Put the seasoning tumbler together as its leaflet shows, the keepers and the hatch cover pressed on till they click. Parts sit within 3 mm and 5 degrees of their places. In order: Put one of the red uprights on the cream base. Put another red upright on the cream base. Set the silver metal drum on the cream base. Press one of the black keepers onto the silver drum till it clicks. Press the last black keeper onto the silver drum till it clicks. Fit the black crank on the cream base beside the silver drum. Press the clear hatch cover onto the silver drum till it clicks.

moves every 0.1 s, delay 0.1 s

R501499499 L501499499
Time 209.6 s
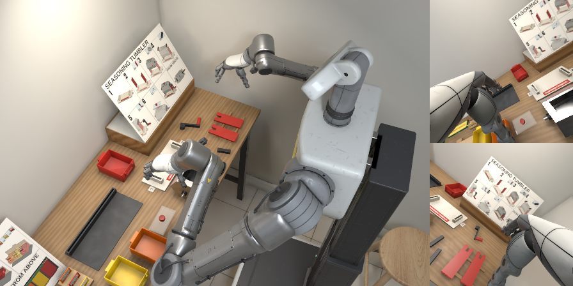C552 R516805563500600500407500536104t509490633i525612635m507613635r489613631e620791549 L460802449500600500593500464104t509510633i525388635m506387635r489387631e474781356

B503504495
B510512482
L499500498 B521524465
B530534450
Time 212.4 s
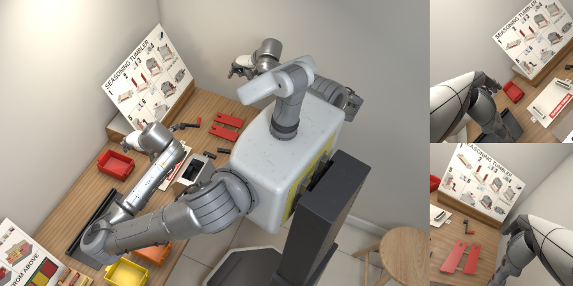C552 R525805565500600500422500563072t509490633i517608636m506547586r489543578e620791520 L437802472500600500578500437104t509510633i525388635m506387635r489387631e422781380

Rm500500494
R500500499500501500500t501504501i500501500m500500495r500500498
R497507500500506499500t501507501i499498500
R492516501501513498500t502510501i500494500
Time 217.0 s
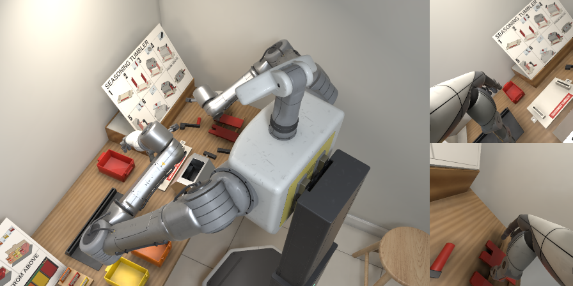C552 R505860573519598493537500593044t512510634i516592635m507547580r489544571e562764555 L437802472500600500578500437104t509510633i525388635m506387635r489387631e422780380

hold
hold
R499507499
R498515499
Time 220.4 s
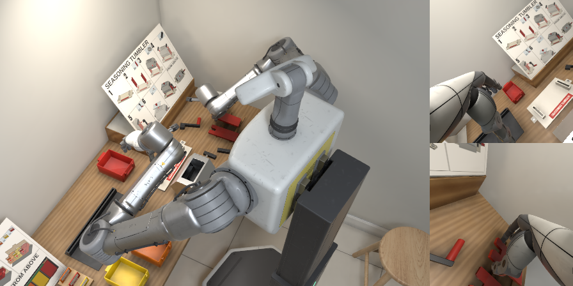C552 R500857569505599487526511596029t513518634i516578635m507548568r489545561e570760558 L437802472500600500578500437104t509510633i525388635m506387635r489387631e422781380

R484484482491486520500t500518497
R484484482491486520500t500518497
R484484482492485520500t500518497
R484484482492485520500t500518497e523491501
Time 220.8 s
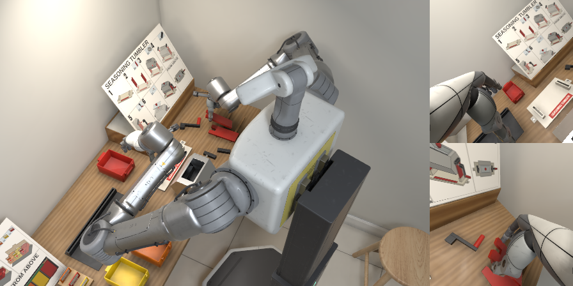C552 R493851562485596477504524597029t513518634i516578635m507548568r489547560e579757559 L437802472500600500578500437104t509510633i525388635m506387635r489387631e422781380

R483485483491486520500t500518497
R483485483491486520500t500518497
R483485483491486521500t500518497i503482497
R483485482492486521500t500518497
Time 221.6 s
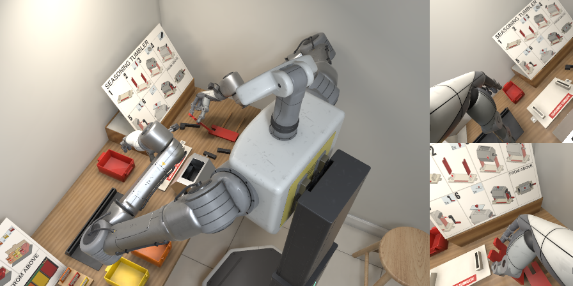C552 R476837546453566441446531578029t513518634i517578635m507548568r489547560e594759556 L437802472500600500578500437104t509510633i525388635m506387635r489387631e422781380

R481487483492486520500t500518497
R481487482492486520500t500518497
R481488483491486520500t500519497
R480489482491486520500t500518497
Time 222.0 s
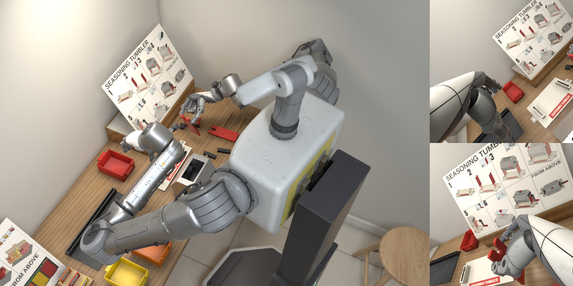C552 R469832539451548427427523564029t513518634i517578635m507548568r489547560e591763554 L437802472500600500578500437104t509510633i525388635m506387635r489387631e422781380

R479495482492486520500t500518497
R480502482493488518500t500518497e464528488
R486509487495492513500t500519497
R494514492497496506500t500519497
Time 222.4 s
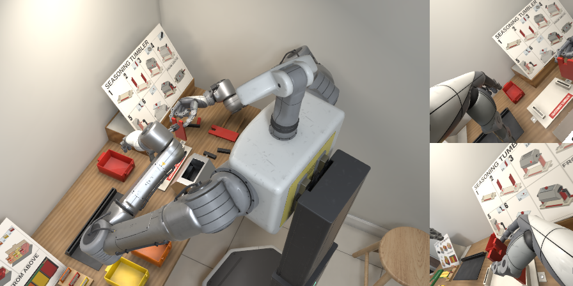C552 R460829531458524413411505545029t513518634i517578635m507548568r489547560e576774550 L437802472500600500578500437104t509510633i525388635m506387635r489387631e422781380

R499510497t500518497
Rt500518497
Rt500518497
Rt501519497
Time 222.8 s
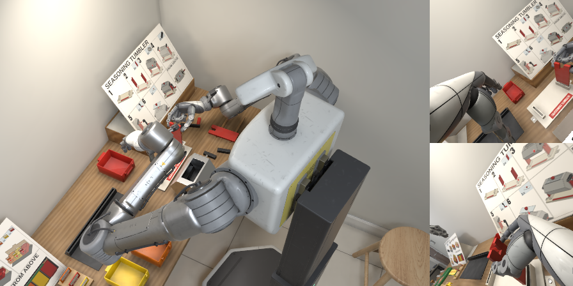C552 R459833530459521411410503543029t513518634i517578635m507548568r489547560e574776549 L437802472500600500578500437104t509510633i525388635m506387635r489387631e422781380

Rt501519497
Rt501518497
Rt501518497
R501501499t501518497
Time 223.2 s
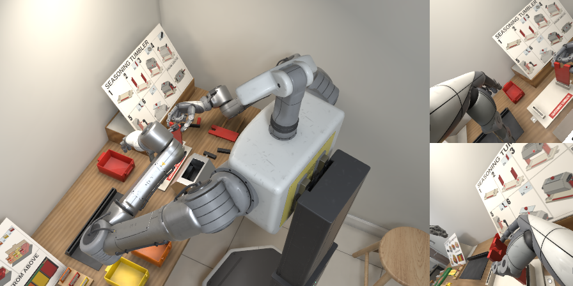C552 R459833530459521411410504543029t513518634i517578635m507548568r489547560e574776549 L437802472500600500578500437104t509510633i525388635m506387635r489387631e422781380

R501503499t501518497
R501503499501501500500t501519497
R500503500t501519497
R500504499t501518497
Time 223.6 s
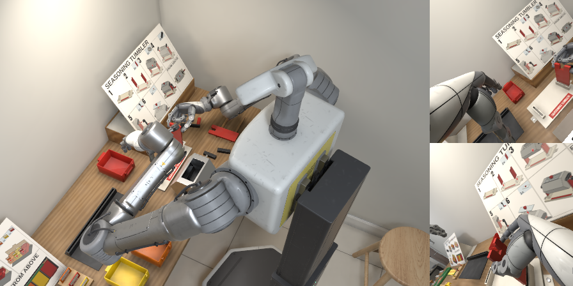C552 R459834531458522412410503544029t513518634i517578635m507548568r489547560e574777549 L437802472500600500578500437104t509510633i525388635m506387635r489387631e422781380

R500505499t501518497
R501506499t501518497
R501505499t501519497
R501503498t501519497
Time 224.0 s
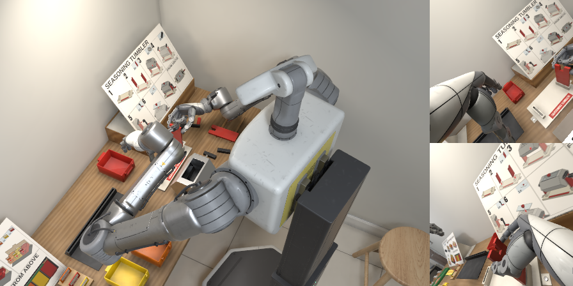C552 R459837531458522412410503544029t513518634i517578635m507548568r489547560e573778547 L437802472500600500578500437104t509510633i525388635m506387635r489387631e422781380

Rt501518497
R500499499500500499500t501518497
Rt501518497
Rt501518497
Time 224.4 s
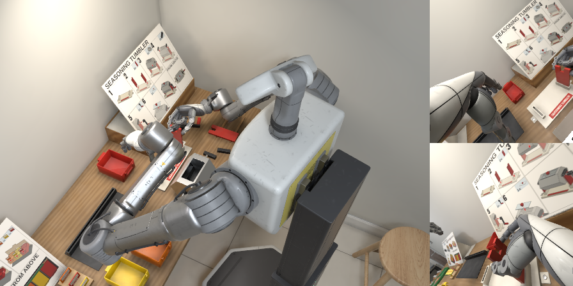C552 R459838531458522412410504544029t513518634i517578635m507548568r489547560e572778548 L437802472500600500578500437104t509510633i525388635m506387635r489387631e422781380

R501500499t502518497
R501504499t502518497
R501508498t502518497
R500510498t502518497
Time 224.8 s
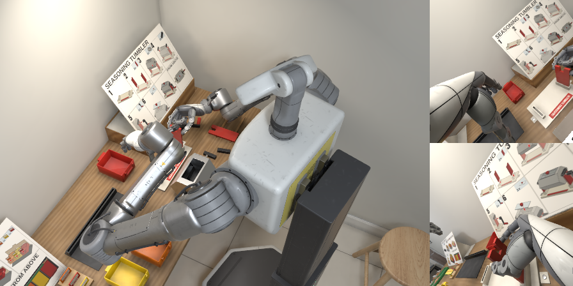C552 R459839531458522412410504544029t513518634i518578635m507548568r489547560e572779547 L437802472500600500578500437104t509510633i525388635m506387635r489387631e422781380

R500510498t502518497
R500506499t502518497
R501502499t502518497
Rt502518497
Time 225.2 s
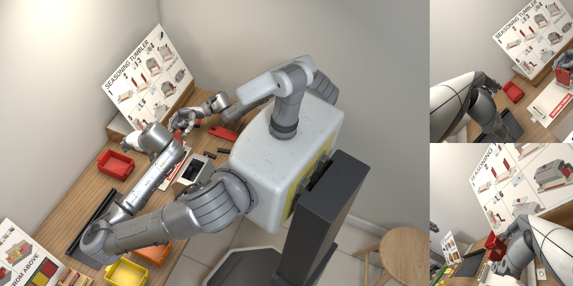C552 R459842531458522412410504544029t513518634i518578636m507548568r489547560e570781546 L437802472500600500578500437104t509510633i525388635m506387635r489387631e422781380

Rt502518497
Rt501514498i500486497
Rt501505499i500495499
R501499499t500499500i500501500
hold
Rt500499500i500501500
Rt500499500
Rt499497500i500502500
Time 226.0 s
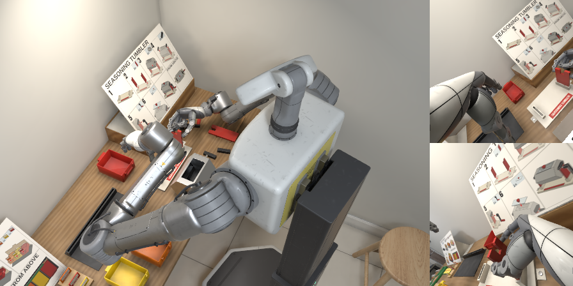C552 R459842531458522412410504544033t513516634i518581636m507548568r489547560e570781546 L437802472500600500578500437104t509510633i525388635m506387635r489387631e422781380

Rt499494500i500508500m500499504r500498503
Rt499492500i500512500m500499507r500497507
R500499498t499495500i499509500m500498508r500497508
Rt500498500m500500507r500498507
R500498498m500500505r500500505
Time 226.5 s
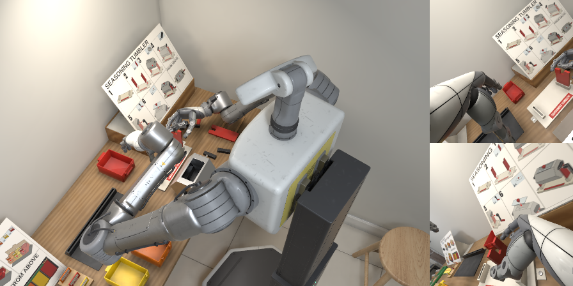C552 R459843531458522412410504544044t512509634i517592636m507546575r489544567e570781546 L437802472500600500578500437104t509510633i525388635m506387635r489387631e422781380

Rt500501500r500500503
Rm500500502
hold
R502496502
R504491507
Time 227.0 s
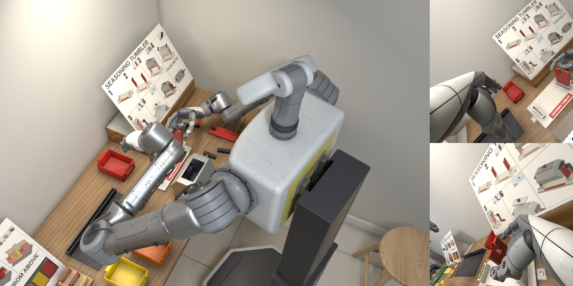C552 R459842531458522412410504544044t512509634i517592636m507547580r489543571e571780546 L437802472500600500578500437104t509510633i525388635m506387635r489387631e422781380

R509485514501502498500
R514481520502504494500
R518484519505507488500
R519493514507510481500
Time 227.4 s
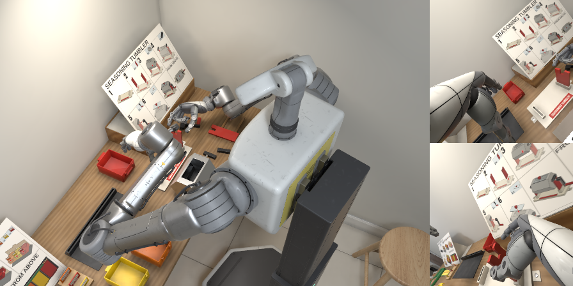C552 R463837537456526414412508547044t512509634i517592636m507547580r489543571e578772551 L437802472500600500578500437104t509510633i525388635m506387635r489387631e422781380

R519500508508512476500
R517502505509513474500
R515503504510513474500
R515505504510513474500
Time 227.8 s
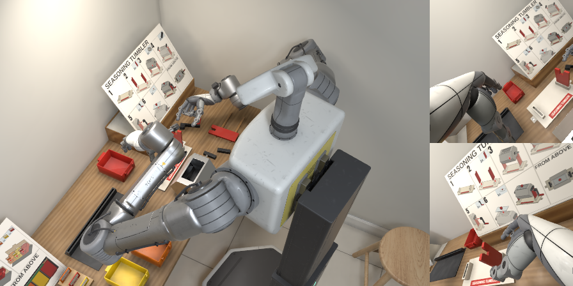C552 R471838542455551427429529564044t512509634i517592636m507547580r489543571e587759557 L437802472500600500578500437104t509510633i525388635m506387635r489387631e422781380

R515505505510513474500
R516505505510513474500
R515505505510513474500
R515505505510513473500
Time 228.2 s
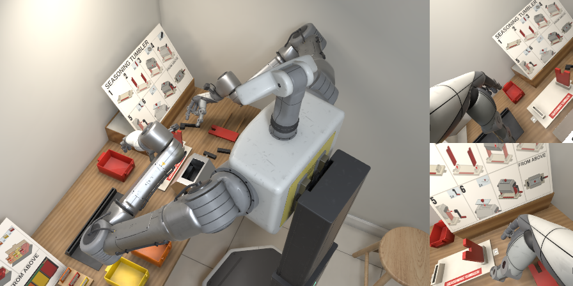C552 R477841545465574443456540580044t512509634i517592636m507547580r489543571e581746562 L437802472500600500578500437104t509510633i525388635m506387635r489387631e422781380

R514505504510513473500
R514505504510513473500
R513506504509513473500e453490501
R513507504509513473500e450493498
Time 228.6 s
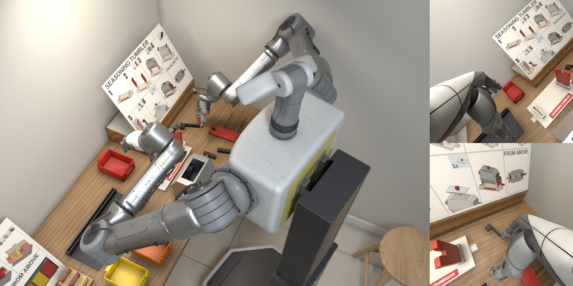C552 R484844548482589457484540590044t512509634i517592636m507547580r489543571e571742564 L437802472500600500578500437104t509510633i525388635m506387635r489387631e422781380

R512507505510513473500
R512507505510513472500
R512508505509513472500
R512509505509513473500
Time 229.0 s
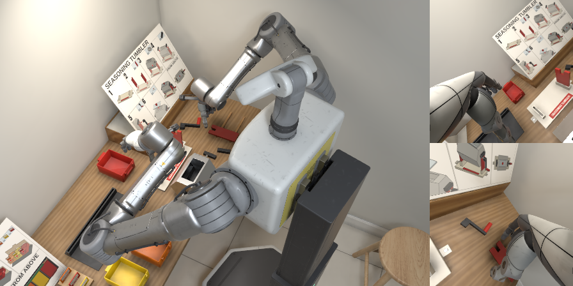C552 R491848551513595471518526595044t512509634i517592636m507547580r489543571e548742561 L437802472500600500578500437104t509510633i525388635m506387635r489387631e422781380

R511513505509513474500
R511519505509512475500
R508523504507509481500
R504521501504505490500
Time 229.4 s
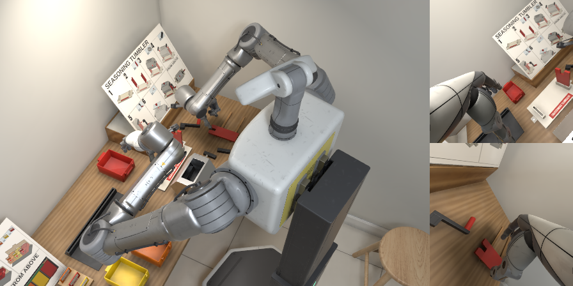C552 R497854554541588477541505591044t512509634i517592636m507547580r489543571e532751552 L437802472500600500578500437104t509510633i525388635m506387635r489387631e422781380

R502514499e485514488
R501507499501500499500
hold
hold
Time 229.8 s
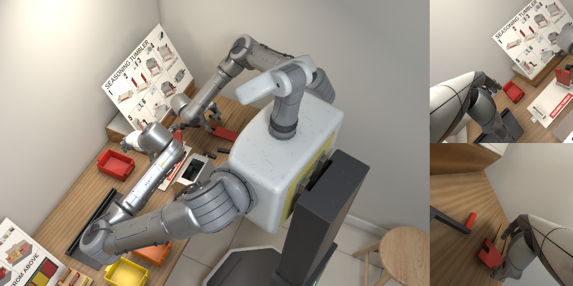C552 R498859555546586478544500590044t512509634i517592636m507547580r489543571e529754549 L437801472500600500578500437104t509510633i525388635m506387635r489387631e422781380

hold
R500499499
R500500499
R500505499501500501500
R500512499
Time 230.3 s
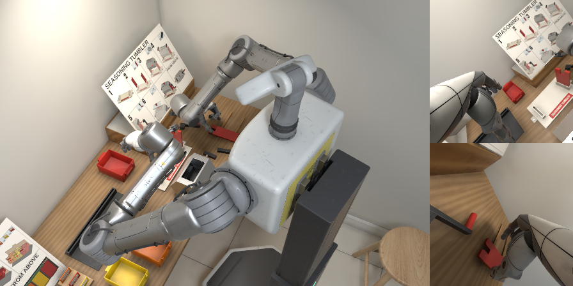C552 R498859555545586478544500590044t512509634i517592636m507547580r489543571e529754549 L437802472500600500578500437104t509510633i525388635m506387635r489387631e422781380

R500517499
R501518499500500501500
R501514499
R501509499
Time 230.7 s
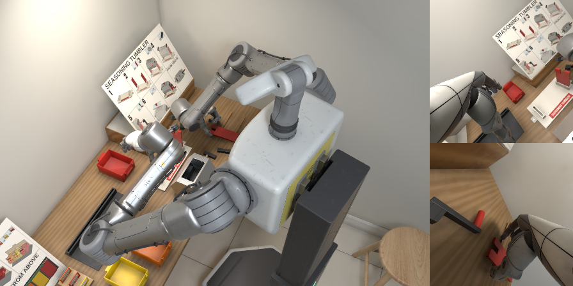C552 R498867555545587478544500590044t512509634i517592636m507547580r489543571e528760546 L437802472500600500578500437104t509510633i525388635m506387635r489387631e422781380

hold
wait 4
R501499500
hold
hold
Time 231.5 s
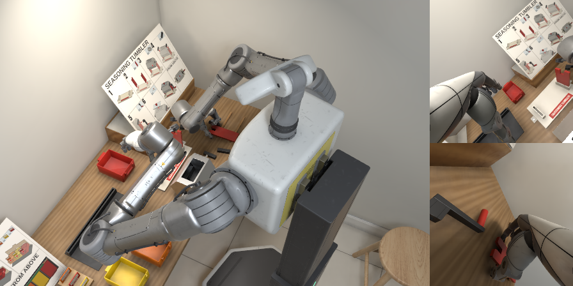C552 R498868555544587478544500590044t512509634i517592636m507547580r489543571e528761546 L437802472500600500578500437104t509510633i525388635m506387635r489387631e422781380

hold
Rt500502500i499497500
Rt501503500i500496500
Ri500496500
Rt500503500i500496500
Rt501503500i500495500
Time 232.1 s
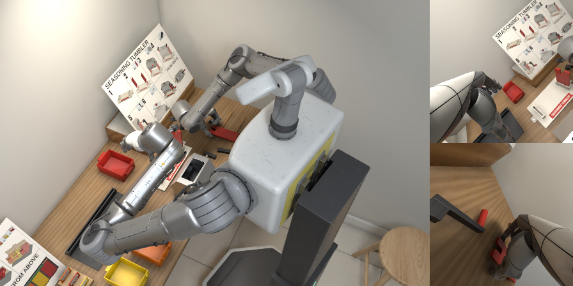C552 R498868555544587478544500590039t512512634i516588636m507547580r489543571e528761546 L437802472500600500578500437104t509510633i525388635m506387635r489387631e422781380

Ri500495500
Rt500502500i500495500
Rt500502500i500494500
Rt500502500i500494500
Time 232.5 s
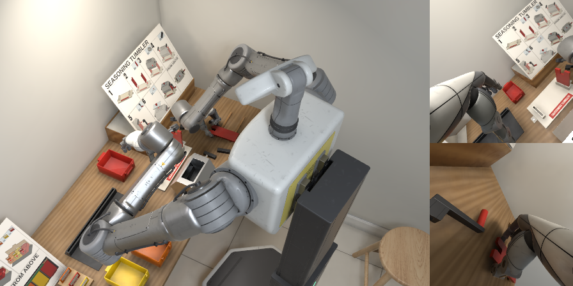C552 R498868555544587478544500590033t513515634i516581636m507547580r489543571e528761546 L437802472500600500578500437104t509510633i525388635m506387635r489387631e422781380

Rt501503500i500494500
Rt500499500i500498500
Rt500507499i501492498m500500499r500500499
Rt501514498i502485496m500500497r500500497
Rt501520497i502482495m500500496
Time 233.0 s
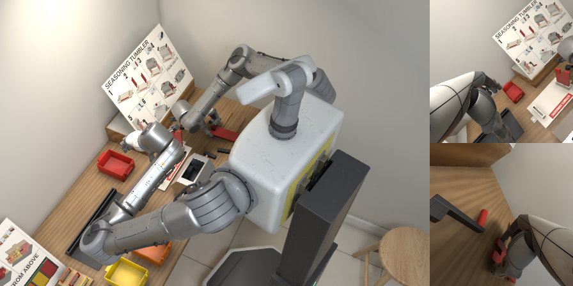C552 R498868555544587478544500590031t513515634i517578635m507547579r489544571e528761546 L437802472500600500578500437104t509510633i525388635m506387635r489387631e422781380

Rt501519497r500500497
Rt501520497i501482496m500500497r500500497
Rt502520497i502482496m500500497r500500497
Rt501520497m500500497r500500497
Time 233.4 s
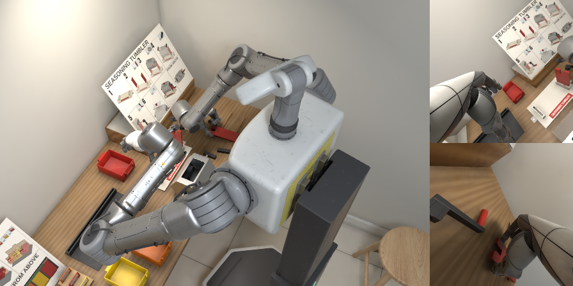C552 R498868555544587478544500590029t513516634i516577635m507547575r489544566e528761546 L437802472500600500578500437104t509510633i525388635m506387635r489387631e422781380

Rt501520497m500500497r500501497
R501494500t501520497m500500497r500501497
R500486499t501520497m500500497r500501497
R497474496499497503500t501520497m500500497r500501498
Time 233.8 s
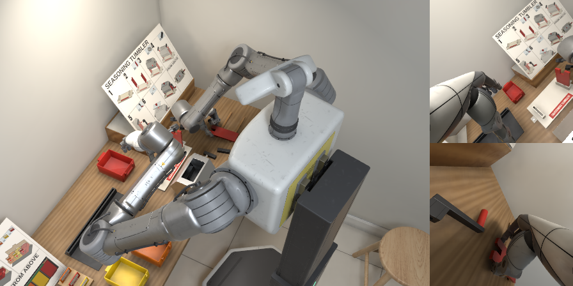C552 R498867555544587479544500590029t513517634i517577635m507547571r489545563e529759547 L437802472500600500578500437104t509510633i525388635m506387635r489387631e422781380

R492463489497493509500t501520497m500501498r500501498e511469520
R488456483495490514500t501520497m500501498r500501499e518461524
R485455478493488517500t501519497m500502499r500501499e521462522
R483456476492486518500t501519497m500501499
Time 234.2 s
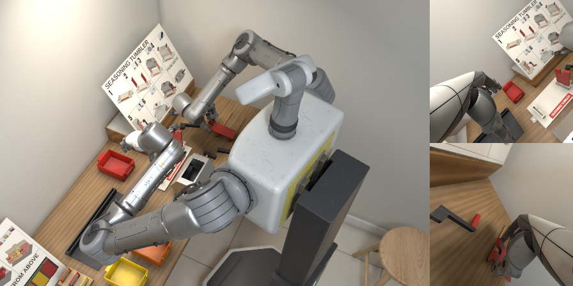C552 R493852550534592479533510594029t513517634i517577635m507548568r489546561e536745556 L437802472500600500578500437104t509510633i525388635m506387635r489387631e422781380

R482458476491486519500t501519497
R481458477491486519500t501519497
R482458477491486519500t501519497
R481458476492486520500t502519497e527478510
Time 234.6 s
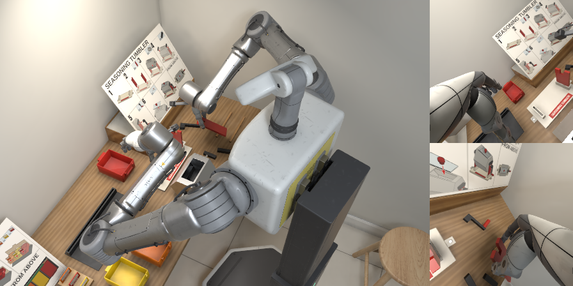C552 R486838542516595474512524596030t513517634i517577635m507549568r489546560e545736561 L437802472500600500578500437104t509510633i525388635m506387635r489387631e422781380

R481459476492486520500t502519497
R481461476492485520500t502519497
R481466476491485519500t502519497
R479473475491486520500t502519497
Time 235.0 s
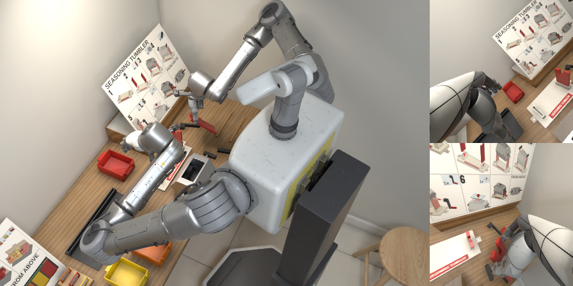C552 R476819531493593464480534592030t513517634i517577635m507549568r489546560e558728565 L437802472500600500578500437104t509510633i525388635m506387635r489387631e422781380

R477479474492486520500t502519497e515507501
R477487472492485520500t502519497e513514500
R475494472492485520500t502519497e509522498
R474502471491486521500t502519497e507531496
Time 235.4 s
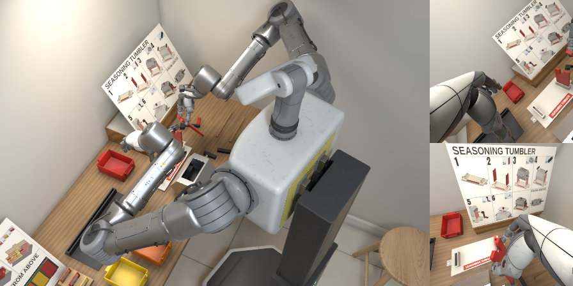C552 R467812521480586453456535583030t513517634i517577635m507549568r489546560e562731565 L437802472500600500578500437104t509510633i525388635m506387635r489387631e422781380

R473509469491486521500t502519497e504541493
R473516468492486521500t502519497
R472521467492486521500t502520497
R471524467492486521500t502519497
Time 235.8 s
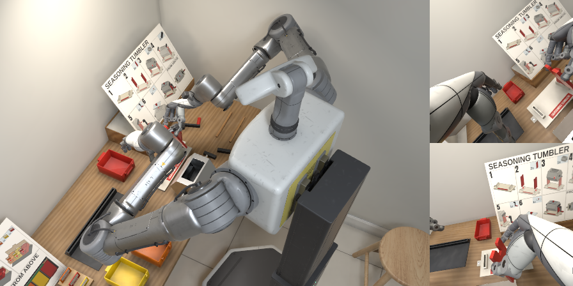C552 R454815507468571437429526565030t513517634i517577635m507549568r489546560e563752561 L437802472500600500578500437104t509510633i525388635m506387635r489387631e422781380

R470526466492486521500t502519497
R472528469492487519500t502519497
R477531474493490516500t502520497
R485527482495493511500t502520497
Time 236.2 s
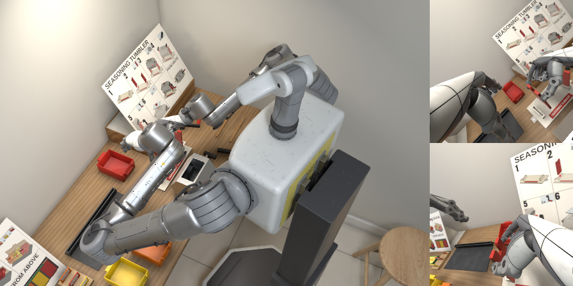C552 R442825493466554423412511547030t513517634i517577635m507549568r489546560e560776548 L437802472500600500578500437104t509510633i525388635m506387635r489387631e422781380

R494520490498497506500t502519497
R498511497t502519497
R501506499t502519497
Rt502519497
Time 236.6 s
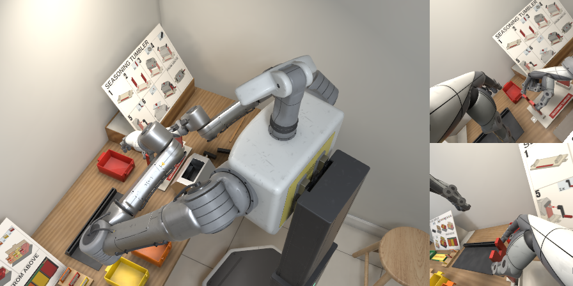C552 R439832490466549420410506543030t513517634i517577635m507549568r489546560e560783543 L437802472500600500578500437104t509510633i525388635m506387635r489387631e422781380

Rt502519497
Rt502519497
Rt502520497
Rt502520497
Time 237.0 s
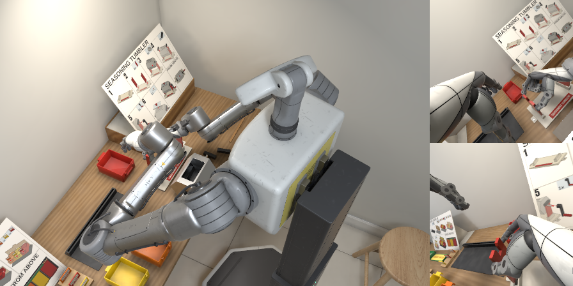C552 R439833490465549420410506543030t513517634i517577635m507549568r489546560e560783542 L437802472500600500578500437104t509510633i525388635m506387635r489387631e422781380

Rt502519497
R501501499t502519497
R501503500t502519497
R502504500t502519497
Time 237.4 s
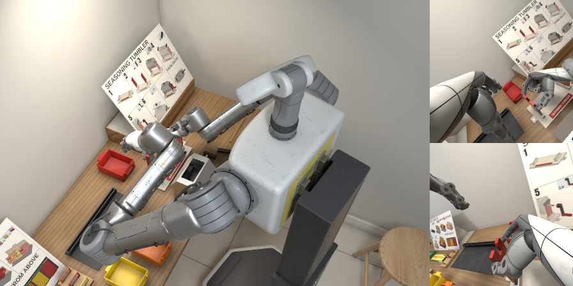C552 R439833490465549420410506543030t513517634i517577635m507549568r489546560e560784542 L437802472500600500578500437104t509510633i525388635m506387635r489387631e422781380

R502504500t502520497
R501505499t502520497
R500506499t502519497
R501506499t502519497
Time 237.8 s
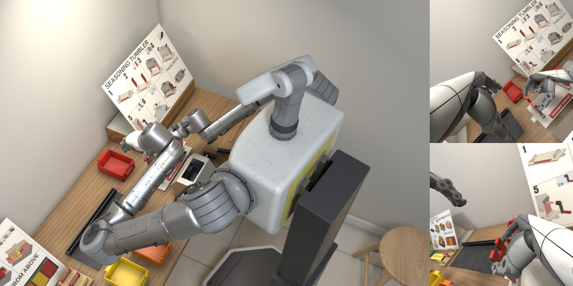C552 R439836490465549420410506543030t513517634i517577635m507549568r489546560e560785541 L437802472500600500578500437104t509510633i525388635m506387635r489387631e422781380

R501504499t502519497
R501502499t502520497
Rt502520497
Rt502519497
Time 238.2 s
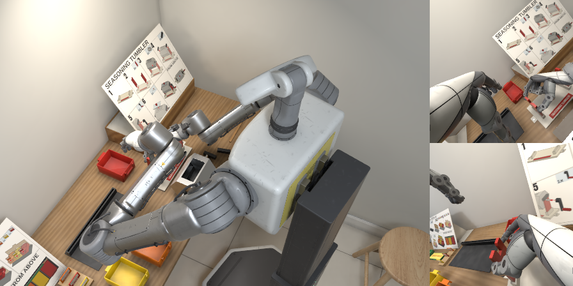C552 R439837490465549420410506543030t513517634i517577635m507549568r489546560e560786540 L437802472500600500578500437104t509510633i525388635m506387635r489387631e422781380

Rt502519497
R501502500t502519497
R501506500t502520497
R501510499t502520497
R501511499t502519497
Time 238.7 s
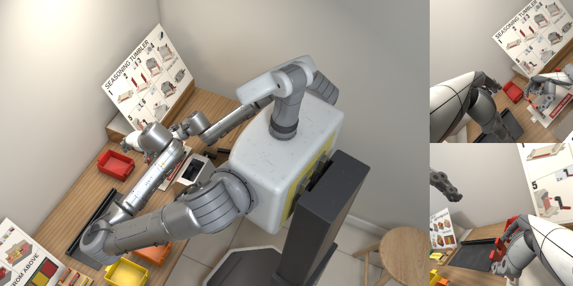C552 R439840490465549420410506543030t513517634i517577635m507549568r489546560e560788539 L437802472500600500578500437104t509510633i525388635m506387635r489387631e422781380

R501509499t502519497
Rt502519497
Rt502519497
Rt502519497
Rt502519497
